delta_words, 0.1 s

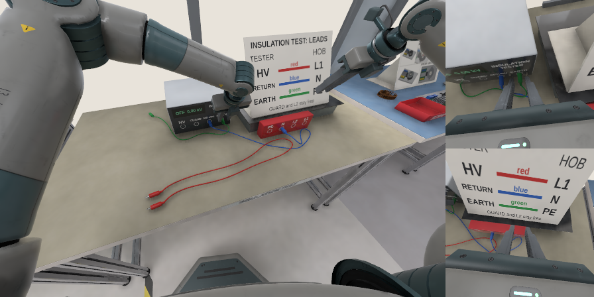R 371 249 533, -16 83 53, 95 0 30, 30. L 5 382 541, -17 84 52, 95 0 30, 30. Base. Camera 453, 0 73 68, 100 0 0

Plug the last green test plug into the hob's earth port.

R near 1 L left 6 up 60 near 11 tipaway 0
